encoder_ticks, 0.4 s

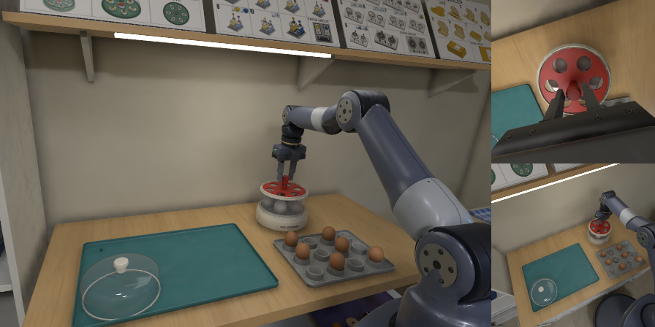R joints 19 63 33 1 80 -6, 681 -217 174, 7 -2 -100, -23 -97 0, 36. Torso joints 572. Base. Camera -58 563 540, 75 -60 -29, -61 -79 7
2270,2760,2425,2054,2959,1975,36,572,0,0,2048

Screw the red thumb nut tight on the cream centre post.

2272,2762,2421,2061,2963,1869,38,572,0,0,2048
